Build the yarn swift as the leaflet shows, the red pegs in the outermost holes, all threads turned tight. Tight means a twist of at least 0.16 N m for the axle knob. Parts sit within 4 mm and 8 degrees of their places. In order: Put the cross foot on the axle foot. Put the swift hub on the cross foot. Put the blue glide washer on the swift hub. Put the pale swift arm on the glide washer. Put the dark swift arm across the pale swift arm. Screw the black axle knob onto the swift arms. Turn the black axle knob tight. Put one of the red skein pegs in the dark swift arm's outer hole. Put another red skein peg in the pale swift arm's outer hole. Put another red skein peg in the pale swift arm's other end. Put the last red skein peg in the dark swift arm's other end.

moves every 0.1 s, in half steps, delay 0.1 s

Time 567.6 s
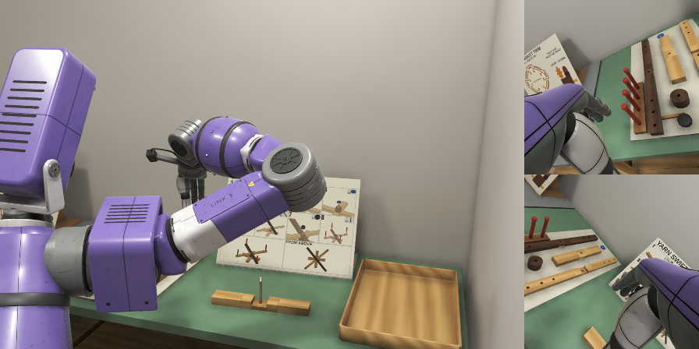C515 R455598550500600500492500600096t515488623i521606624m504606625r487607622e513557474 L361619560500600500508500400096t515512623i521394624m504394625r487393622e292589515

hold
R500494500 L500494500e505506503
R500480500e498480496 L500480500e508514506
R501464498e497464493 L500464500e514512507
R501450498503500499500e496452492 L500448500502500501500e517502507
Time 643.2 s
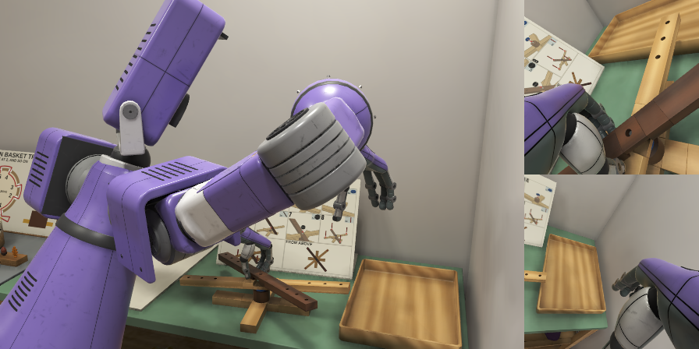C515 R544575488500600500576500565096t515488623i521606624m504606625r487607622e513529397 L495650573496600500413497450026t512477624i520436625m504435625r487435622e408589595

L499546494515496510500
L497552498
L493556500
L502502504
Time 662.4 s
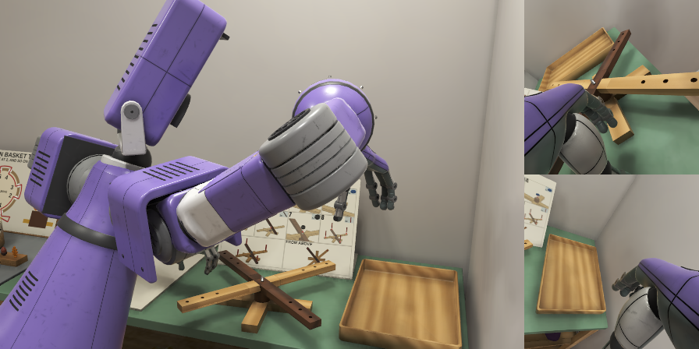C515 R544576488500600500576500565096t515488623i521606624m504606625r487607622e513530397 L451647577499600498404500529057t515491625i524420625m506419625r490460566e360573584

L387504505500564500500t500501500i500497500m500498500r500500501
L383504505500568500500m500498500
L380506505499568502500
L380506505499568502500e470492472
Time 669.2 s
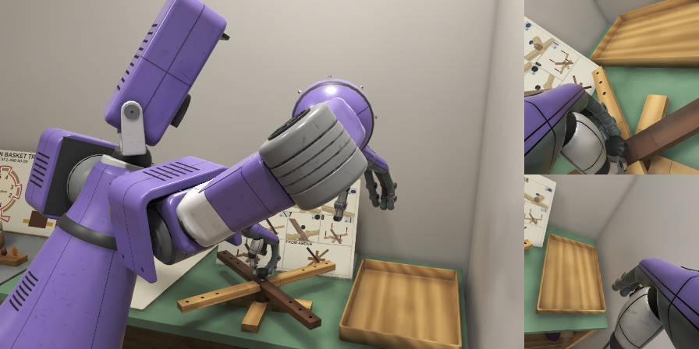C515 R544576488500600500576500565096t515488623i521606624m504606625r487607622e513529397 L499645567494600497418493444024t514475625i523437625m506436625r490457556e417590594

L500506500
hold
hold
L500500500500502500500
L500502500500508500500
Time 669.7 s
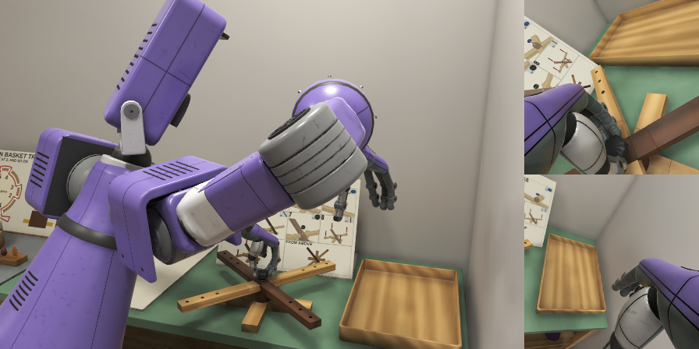C515 R544576488500600500576500565096t515488623i521606624m504606625r487607622e513529397 L499646567494600497418494444024t514475625i524437625m506436625r490457556e417590594

L500504500500516500500
L500504500500528500500
L498506499499544502500t501476493i498512496m500510496
L499506497499566502500t502473491i498513495m500512495
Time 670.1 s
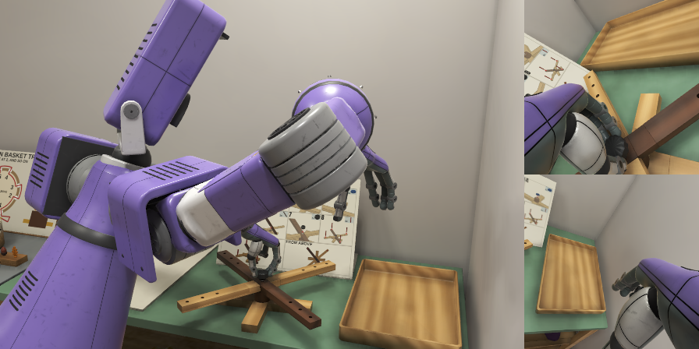C515 R544576488500600500576500565096t515488623i521606624m504606625r487607622e513529397 L499646567494600498410494457024t514475624i524437625m506436625r490457556e415589595

L499506497500582500500t502471490i498515495m500513495
L498504499500592500500t503471490i498514495
L498504499500600500500t504471490
L497506501498602499500m499514494
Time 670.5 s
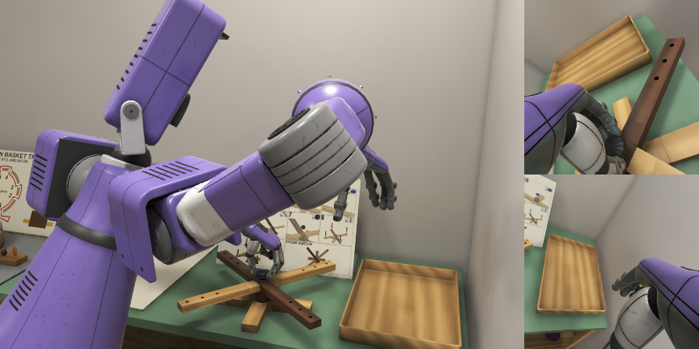C515 R544576488500600500576500565096t515488623i521606624m504606625r487607622e513529397 L499646567493600502401492515023t513474624i524437625m507435625r490457556e410585596

L499504502498602499500
L499504502498602499500
L500506500500602500500
L500504500500602500500
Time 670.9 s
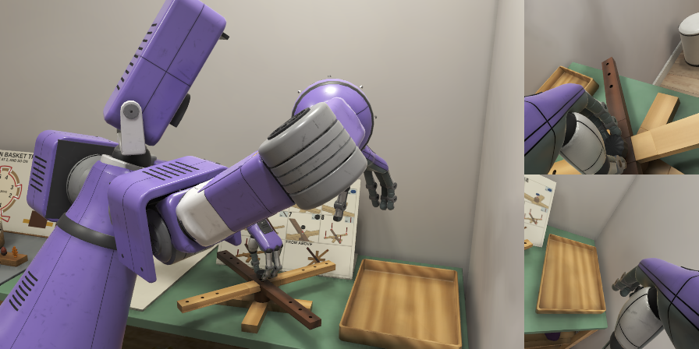C515 R544576488500600500576500565096t515488623i521606624m504606625r487607622e513529397 L499646567496600506430493571023t514474624i524437625m506435625r490457556e415584596

L499504502499604502500
L499504502499604502500
L499504502500606500500
L499504502500604500500
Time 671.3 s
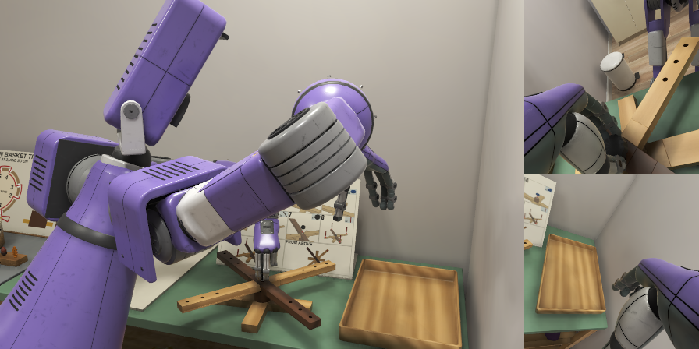C515 R544575488500600500576500565096t515488623i521606624m504606625r487607622e513529397 L499646567501600506505494600023t514474624i524437625m506436625r490457556e429587592

L499504502500604500500
L499504502500602500500
L499504502502602501500
L501504503502604501500
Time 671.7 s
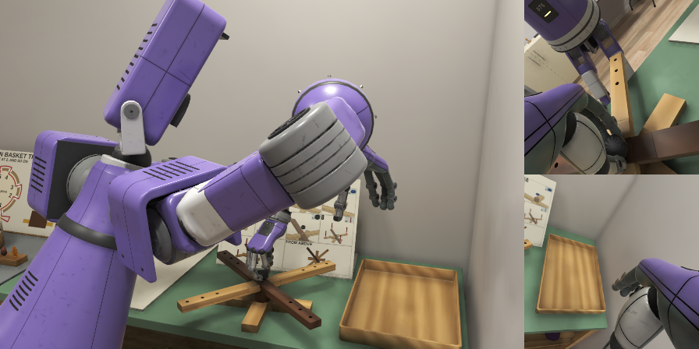C515 R544576488500600500576500565096t515488623i521606624m504606625r487607622e513529397 L498646567506600503571494570023t514474624i524437625m506436625r490457556e444587585

L502504501502600501500
L502504501502592501500
L502504501500578500500
L500504500500546500500
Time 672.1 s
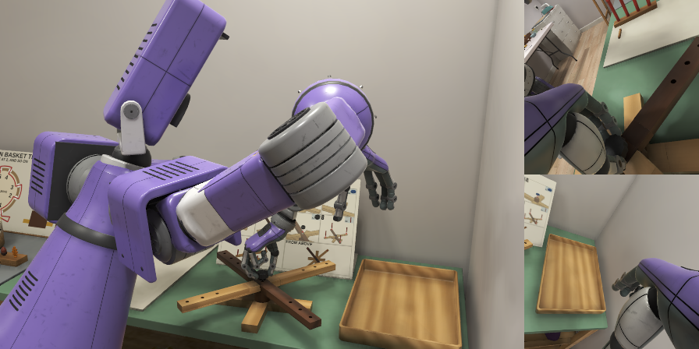C515 R544576488500600500576500565096t515488623i521606624m504606625r487607622e513529397 L498646567507600500599493510023t514474624i524437625m506435625r490457556e451585581

hold
hold
L500500500
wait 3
L501502498t503477493i498512496m499511495
L503504499501500503500t501491498i499505499m500504498e512494494
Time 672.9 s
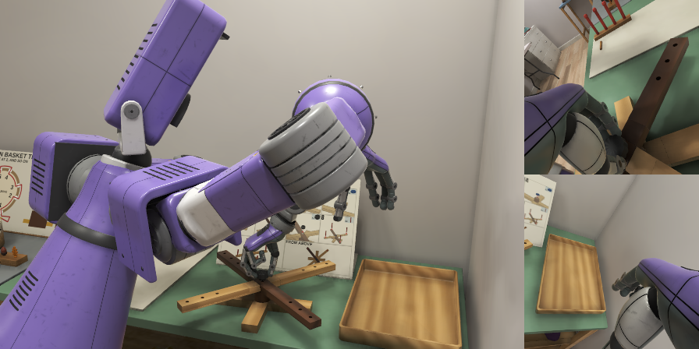C515 R544576488500600500576500565096t515488623i521606624m504606625r487607622e513529397 L498646567506600499600493497023t514474624i524437625m506436625r490457556e452584580

L504502498500498507500t500501500i500499500m500499500e518488488
L507502497502494508500t500501500i500499500
L507502497502480508500t500502500i500499500m500499500e519484486
L504500498500464507500t500503500i500499500m500499500e517474492
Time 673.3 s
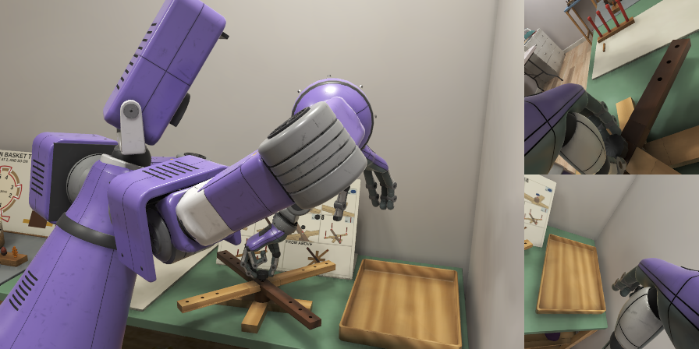C515 R544575488500600500576500565096t515488623i521606624m504606625r487607622e513529397 L499646567503600500600497499027t514476624i524434625m506433625r490457556e454583579

L504496501501442503500t500505500i500496500m500496500r500500501e504478501
L502498501500422500500t501505500i499492500m500492500r500501505
L500500500500408500500i499492499m500494500r500503506
L497502501499398502500t501501500m500497500r500502507e455512534
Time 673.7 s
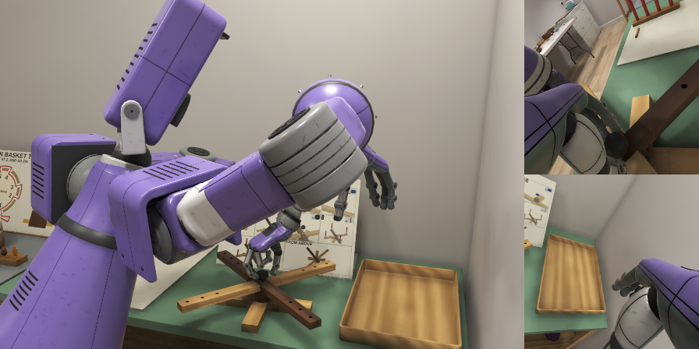C515 R544575488500600500576500565096t515488623i521606624m504606625r487607622e513529397 L500646567500600500593500538036t514480624i524429625m506429625r490458557e455580579

L499500502500394500500i500499500r500501505
L499498502500394500500i500501501r500500504
L497500501500396500500
L499500502500396500500i500501500
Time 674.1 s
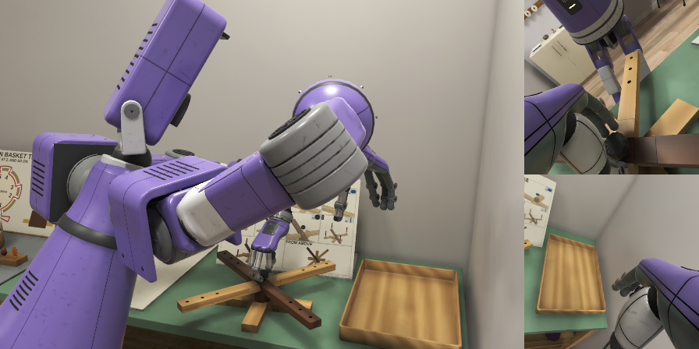C515 R544576488500600500576500565096t515488623i521606624m504606625r487607622e513529397 L499646567499600501542500591041t515481624i524425625m506425625r490460565e443582587

L499500502499396497500e402500540
L497500501499392497500
L496500499501396498500
L497500501501398498500e419478519
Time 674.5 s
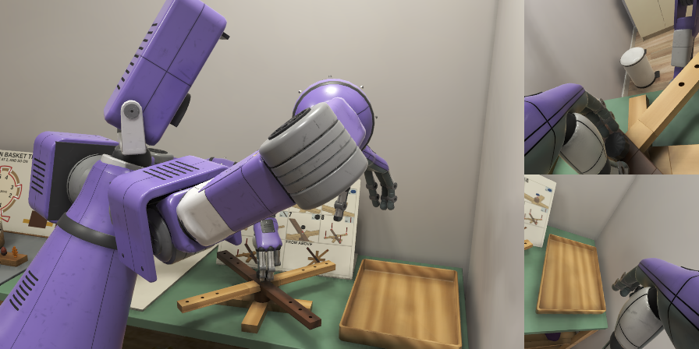C515 R544576488500600500576500565096t515488623i521606624m504606625r487607622e513529397 L499646567499600501468499595040t515481624i524426625m506425625r490460566e424583594

L498498499499410497500
L499498497499420497500
L499500497500426500500e474474506
L499500497500430500500
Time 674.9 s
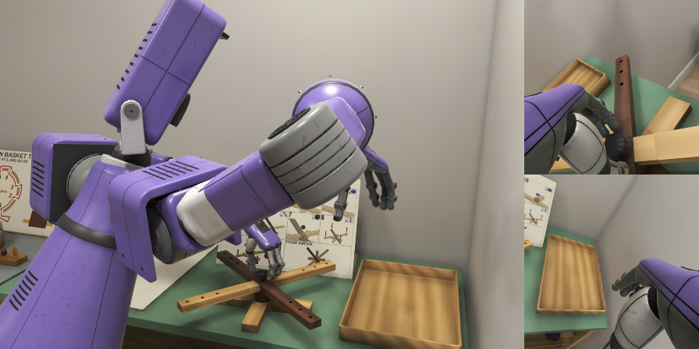C515 R544576488500600500576500565096t515488623i521606624m504606625r487607622e513529397 L499646567499600501416499554040t515481624i524426625m506425625r490460566e411578597

L498500496498432499500
L499500497499430497500
L500500500501418498500e508526496
L502500501502406501500
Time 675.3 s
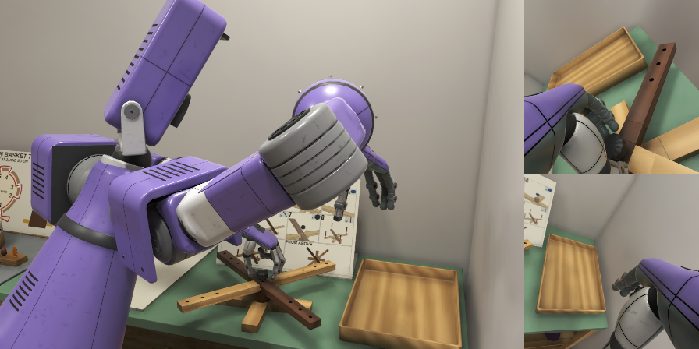C515 R544575488500600500576500565096t515488623i521606624m504606625r487607622e513529397 L498646567499600500400499507040t515481624i524426625m506425625r490460566e408578598

L503498499500396500500
L503500499501394498500e573538482
L503500499503394499500
L503500499503394502500
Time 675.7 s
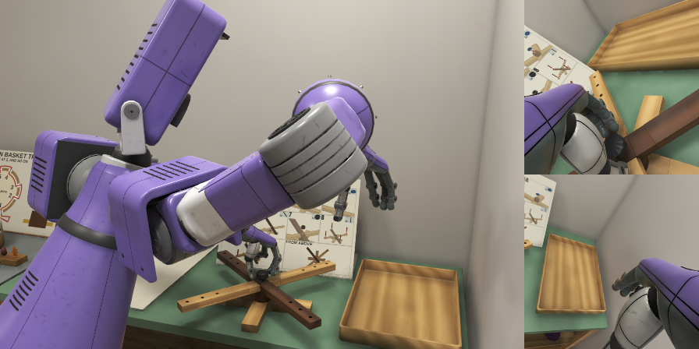C515 R544576488500600500576500565096t515488623i521606624m504606625r487607622e513529397 L499646567500600499420499441040t515481624i524426625m506425625r490460566e417585595

L501502498501402503500e586534462
L499502497501416503500e574516466
L498500499502436504500e560498473
L498500499503452502500e544490482
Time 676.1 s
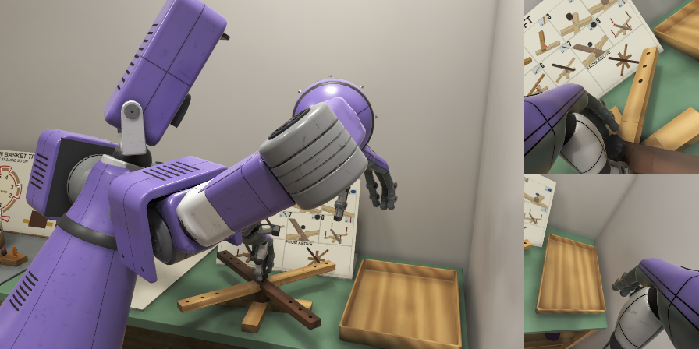C515 R544575488500600500576500565096t515488623i521606624m504606625r487607622e513529397 L499646567501600499476499403040t515481624i524426625m506425625r490460566e434591589

L500500500502474501500
hold
hold
hold
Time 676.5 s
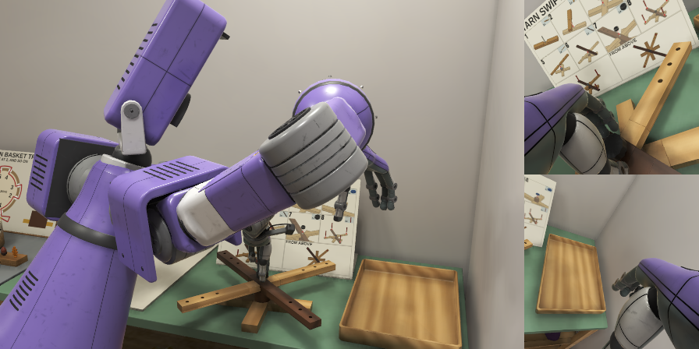C515 R544576488500600500576500565096t515488623i521606624m504606625r487607622e513529397 L499646567500600500498500400040t515481624i524426625m506425625r490460566e440590587

Lt500495500i500505500m500505500
L499498502
L498498503500502500500i500505500m500505500
L499500502500504500500t500496500i500505500m500505500
L500500500500506500500t500496500i500505500m500505500
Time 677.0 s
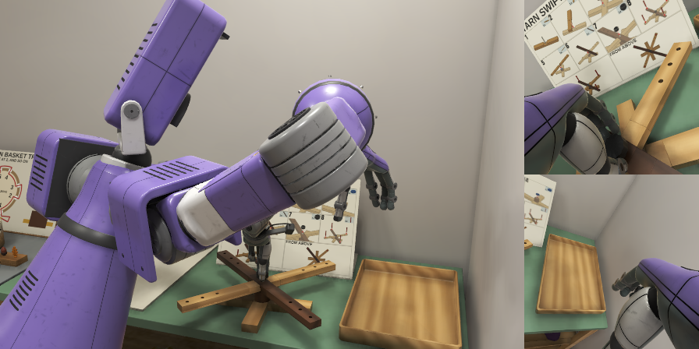C515 R544576488500600500576500565096t515488623i521606624m504606625r487607622e513529397 L499646567500600500497500400031t515477624i524430625m506430625r490460566e439590587

L500500500500508500500t500496500i500505500m500505500
L500500500500516500500i500501499m500502499
L498502499500528500500t501486496i499506498m500507497r500500498
L498504499499542502500t502475492i498511497m500511495r500500497
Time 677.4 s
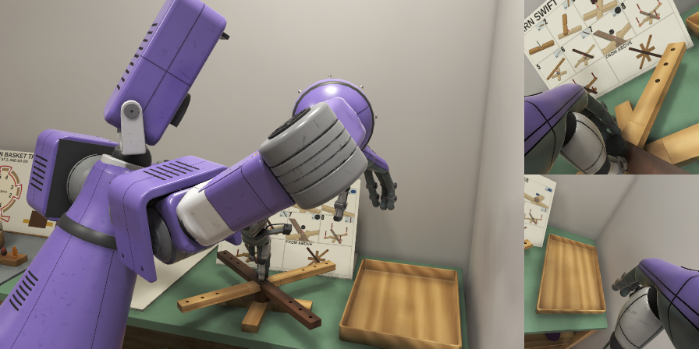C515 R544576488500600500576500565096t515488623i521606624m504606625r487607622e513529397 L499646567500600500490500400026t515475625i524434626m506434626r490460566e438589588

L500506500499560502500t502471489i498514496m499514494
L499506502498574499500t502473490r500500497
L497504501498580499500t502472490i498515496m499515495r500500497
L497504501498582499500
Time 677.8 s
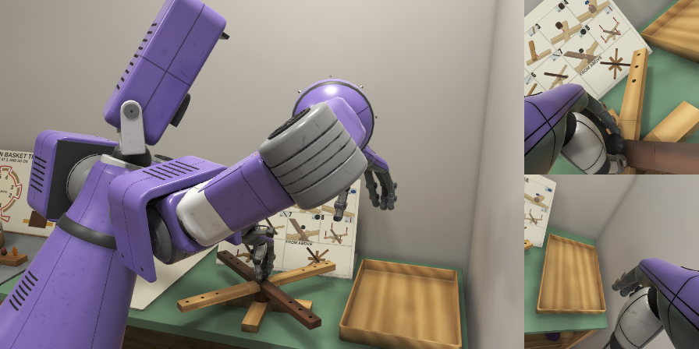C515 R544575488500600500576500565096t515488623i521606624m504606625r487607622e513529397 L499646567499600500452500412023t515473624i524434625m505434625r490460563e429586592

L499506502500582500500i498515495r500500497
L497506501500586500500
L497506501497584501500r500499497
L497506501497584501500
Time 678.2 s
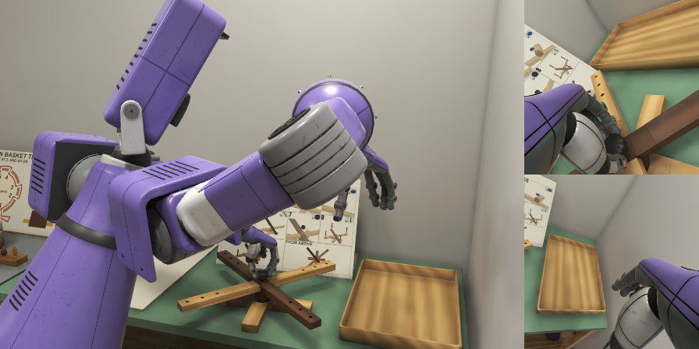C515 R544576488500600500576500565096t515488623i521606624m504606625r487607622e513529397 L499646567500600501411500454023t515473624i524435625m505435625r490460559e415582596

L497504501497580501500
L499504502498564499500t502472490m501514494r500499499
L499504502498534499500
hold
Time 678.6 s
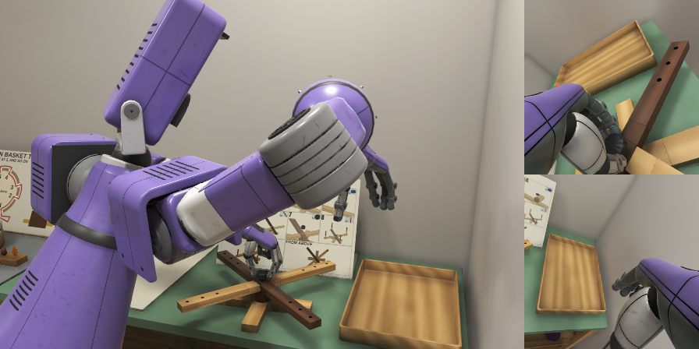C515 R544576488500600500576500565096t515488623i521606624m504606625r487607622e513529397 L499646567500600500400500508023t515473624i524435625m505435626r490459557e408577598

Lr500499499
hold
Lt501484496i499508498m499508497
Lt500499500i500501500m500501500r500501501
Lt500501500i500499500m500499500
L499502502499496502500t500501500i500498500m501499500
